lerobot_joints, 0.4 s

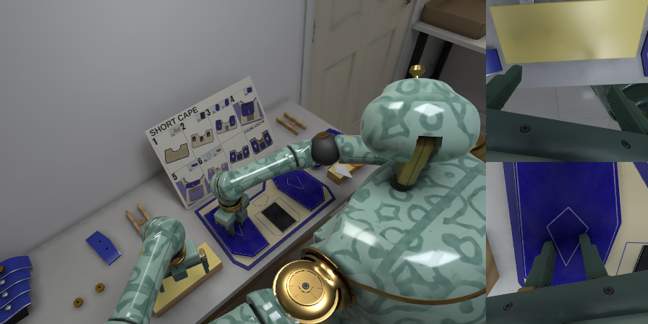R joints 78 -15 -86 60 102 -106 -86, 448 137 825, -1 0 -100, 27 -96 0, 32. L joints 99 81 -98 127 116 -101 62, 371 357 915, -1 0 -100, -27 -96 0, 110. Torso joints 286. Base. Camera -51 420 1746, 56 -38 -74, -63 -78 -8
{"right_j1.pos": 77.6, "right_j2.pos": -15.0, "right_j3.pos": -86.5, "right_j4.pos": 60.5, "right_j5.pos": 101.5, "right_j6.pos": -106.5, "right_j7.pos": -86.3, "right_grip.pos": 29, "left_j1.pos": 99.3, "left_j2.pos": 81.0, "left_j3.pos": -98.4, "left_j4.pos": 127.4, "left_j5.pos": 116.2, "left_j6.pos": -100.8, "left_j7.pos": 62.0, "left_grip.pos": 100, "t1.pos": 285.9, "forward.pos": 0.0, "left.pos": 0.0, "turn_left.pos": 0.0}

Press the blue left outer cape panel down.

{"right_j1.pos": 77.6, "right_j2.pos": -14.6, "right_j3.pos": -86.5, "right_j4.pos": 61.1, "right_j5.pos": 101.7, "right_j6.pos": -106.7, "right_j7.pos": -86.0, "right_grip.pos": 29, "left_j1.pos": 99.4, "left_j2.pos": 81.0, "left_j3.pos": -98.4, "left_j4.pos": 127.4, "left_j5.pos": 116.4, "left_j6.pos": -100.9, "left_j7.pos": 61.9, "left_grip.pos": 100, "t1.pos": 285.1, "forward.pos": 0.0, "left.pos": 0.1, "turn_left.pos": 0.0}
